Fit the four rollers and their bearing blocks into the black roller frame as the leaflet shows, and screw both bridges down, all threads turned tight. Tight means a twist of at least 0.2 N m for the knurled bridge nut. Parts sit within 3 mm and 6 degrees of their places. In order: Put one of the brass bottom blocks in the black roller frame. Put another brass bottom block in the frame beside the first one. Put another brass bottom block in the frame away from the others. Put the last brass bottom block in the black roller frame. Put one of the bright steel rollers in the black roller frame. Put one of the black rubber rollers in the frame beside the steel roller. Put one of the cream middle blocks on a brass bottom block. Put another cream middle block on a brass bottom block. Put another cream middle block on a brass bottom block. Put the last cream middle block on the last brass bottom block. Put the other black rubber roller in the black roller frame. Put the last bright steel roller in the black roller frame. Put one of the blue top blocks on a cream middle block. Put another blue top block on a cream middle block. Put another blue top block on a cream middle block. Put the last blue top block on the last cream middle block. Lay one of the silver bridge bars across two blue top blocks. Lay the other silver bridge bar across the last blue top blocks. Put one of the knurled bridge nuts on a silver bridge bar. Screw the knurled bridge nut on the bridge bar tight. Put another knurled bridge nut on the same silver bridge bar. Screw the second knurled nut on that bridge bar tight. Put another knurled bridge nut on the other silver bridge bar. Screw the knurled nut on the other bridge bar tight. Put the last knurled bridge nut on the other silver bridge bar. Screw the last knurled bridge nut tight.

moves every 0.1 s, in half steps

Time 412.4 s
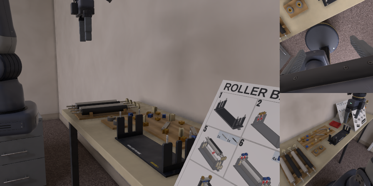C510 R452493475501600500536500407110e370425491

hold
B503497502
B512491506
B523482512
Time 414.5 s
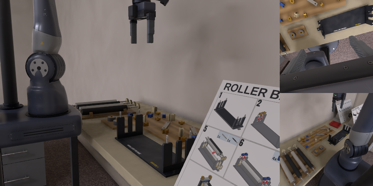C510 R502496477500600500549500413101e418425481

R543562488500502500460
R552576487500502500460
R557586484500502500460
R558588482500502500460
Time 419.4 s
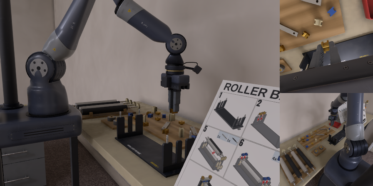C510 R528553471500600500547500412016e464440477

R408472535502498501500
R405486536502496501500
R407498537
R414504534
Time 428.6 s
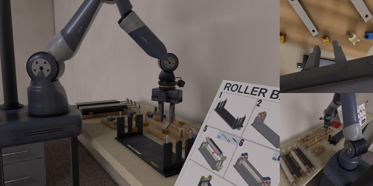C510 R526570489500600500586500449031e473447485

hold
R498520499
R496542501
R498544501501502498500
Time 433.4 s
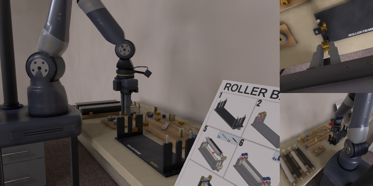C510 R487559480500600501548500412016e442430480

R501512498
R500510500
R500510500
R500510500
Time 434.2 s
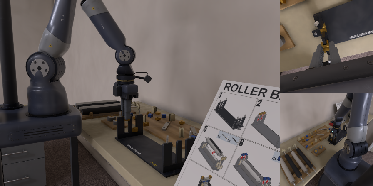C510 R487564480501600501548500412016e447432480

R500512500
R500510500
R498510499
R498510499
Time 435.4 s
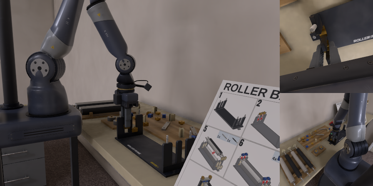C510 R487572480500600501548500412016e455435480

R498510499
R498510499
R500510500
R500512500
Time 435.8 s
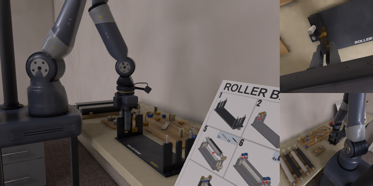C510 R487574480500600501548500412016e458437480

R500512500
R498508499
R498504499
hold
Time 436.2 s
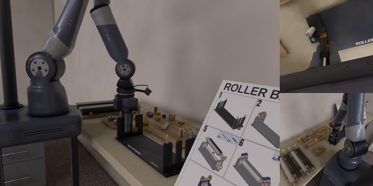C510 R487576480501600501548500412016e460438480

hold
R498502499500500500510
R498500499500500500508
hold
hold
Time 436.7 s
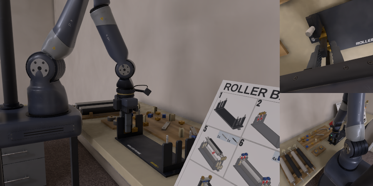C510 R487576480500600501548500412024e460438480

hold
hold
R500476500
R500450500
R500426500
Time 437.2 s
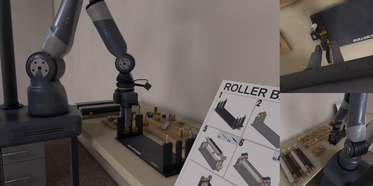C510 R487569480501600501548500412024e454435480

R503414503500500500507
R514416523
R528432546499502502500
R542458569499506502500
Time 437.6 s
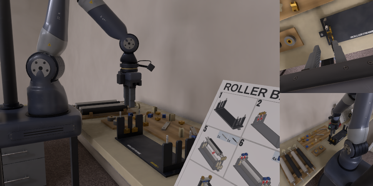C510 R490554485501600500547500412031e438429482

R550484584500508500500
R551506587500508500500
R549520586500508500500
R544538576502508501500
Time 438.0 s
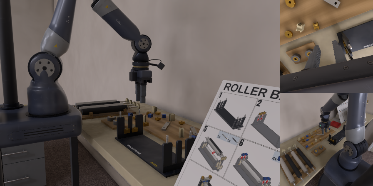C510 R502554506500600499541499409031e447432490

R536554561502508501500
R522562538502506499500
R511560518501504498500
R503548505
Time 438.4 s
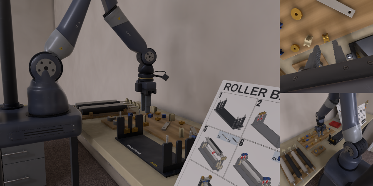C510 R506567513500600499537499407031e459439497

R500532500
R499518498
hold
hold
hold
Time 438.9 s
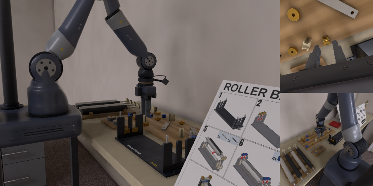C510 R506570513500600500537500407031e463441498

R498522499502504501500
R498542501502506501500
R498544501500506500500
R498532499
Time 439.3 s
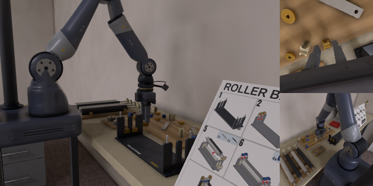C510 R506577513500600500534500406031e468445499

R499518498
hold
hold
R498500499500500500477
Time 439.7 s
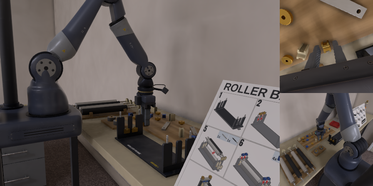C510 R506580513500600500534500406031e469446500

hold
hold
R500498500
hold
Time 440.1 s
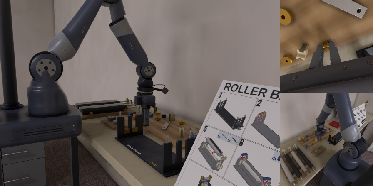C510 R506580513500600500534500406017e469446500

hold
hold
R498474499
R499448498
R500424492500498500500
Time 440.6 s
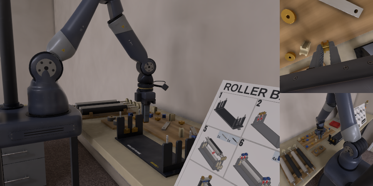C510 R506574513500600500534500406017e465443499

R504410480
R510410461500496500500
R514418440500496500500
R518438420500496500500
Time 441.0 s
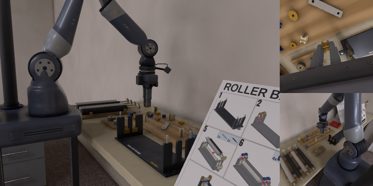C510 R508555505500600501536500407016e453435491

R522460406500496500500
R525480399499496502500
R524492394499494502500
R524498394498494499500
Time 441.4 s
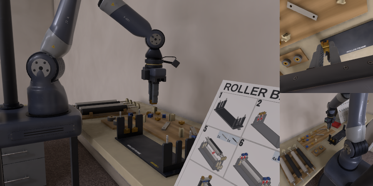C510 R513550484499600501540501408016e452434482

R525500397498494499500
R525502397498494499500
R526502393498496499500
R524500394498496499500
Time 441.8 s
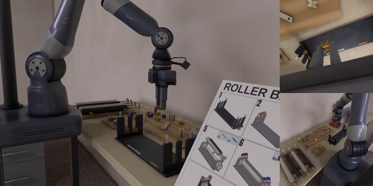C510 R519550461500600501543501410016e457436473

R524500394500494500500
R525502397
R525502397498496499500
R525502399498496499500
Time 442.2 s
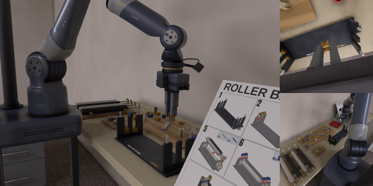C510 R525550438500600501547501412016e462442462

R522506406498496499500
R518514420
R513520437
R508522461
